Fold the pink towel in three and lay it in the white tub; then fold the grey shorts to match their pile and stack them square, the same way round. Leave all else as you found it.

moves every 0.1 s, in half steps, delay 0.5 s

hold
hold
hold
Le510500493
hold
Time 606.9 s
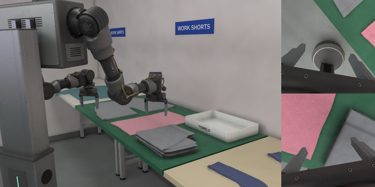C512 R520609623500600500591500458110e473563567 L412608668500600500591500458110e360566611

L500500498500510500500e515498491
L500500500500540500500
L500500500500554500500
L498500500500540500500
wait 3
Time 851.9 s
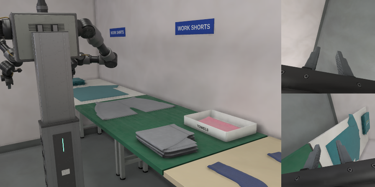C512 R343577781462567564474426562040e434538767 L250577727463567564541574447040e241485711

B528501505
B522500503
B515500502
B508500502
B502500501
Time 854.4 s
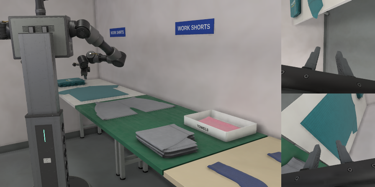C512 R385577814496567574505426567040e462537752 L278577808496567574512574434040e266485798

B514499410
B514499411
B514499414
B513499416
B512499420
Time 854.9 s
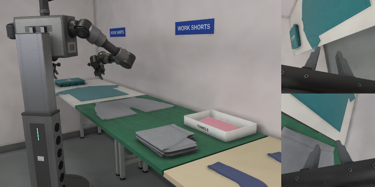C512 R423577800519567572526426562040e477537717 L320577828519567572491574433040e306485822

B512499423
B512499428
B511499433
B510499437
B509500443
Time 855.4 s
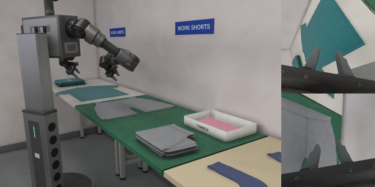C512 R452577778538567564542426553040e481537688 L360577834538567564473574438040e340485831

L498500500 B508500449
B507500456
R498500502 B506500462
B505500469
L498500502 B504500475
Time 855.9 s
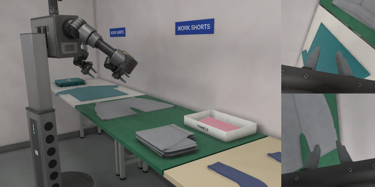C512 R473577749554567551555426539040e476537652 L401577828554567551457574448040e383485831

B503500483
R498498502 L496498502 B502500490
hold
hold
hold
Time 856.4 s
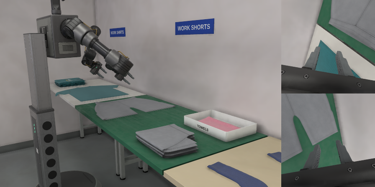C512 R480577734561567543560426531040e471537639 L419577822561567543450574455040e399485827

hold
hold
R486510493498500506500e445552479
R473520486493498510500e380604463
R457532474489498515500e320640464
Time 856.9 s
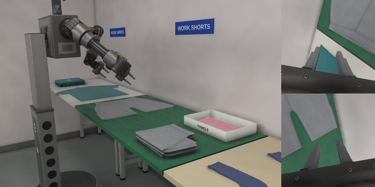C512 R482577730562567541561426529040e469537636 L423576820562567541449574456040e404485826

R456530464489500515500e302624487
R452536457487500517500e303600509
R452538455485500519503e328570523
R449544453483500521500e356544524
R445546451483500523500e385526520
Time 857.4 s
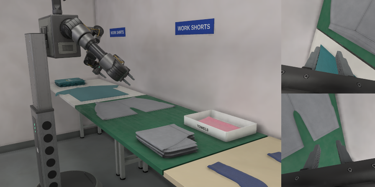C512 R479580729558571540564430532040e450554631 L423577820562567541449574456040e404485826

R441550449483500523495e405512513
R439550449483500523500e424506506
R437550448481500525500e434500502
R437550452481498525500e442498501
R438550455483498525500e448496499
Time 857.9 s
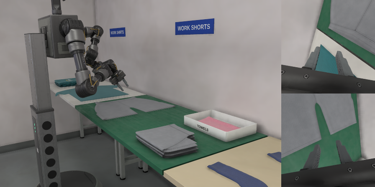C512 R466590719545584531574446540043e407571636 L423576820562567541449574456040e404485826

R436550454483498525500e452496495
R439546453483500523500e458494496
R442542455483500523503e462492494
R448540459485498521500e468492496
R452536465487498519500e472494496
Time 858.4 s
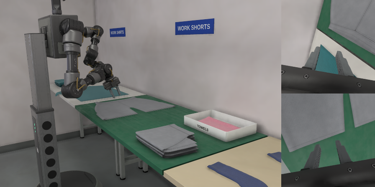C512 R451602707527595518582468547038e390571637 L423576820562567541449574456040e404485826

R458532470489498515497
R465526474489500513500
R479516483
R490506491
R498500498500500502500
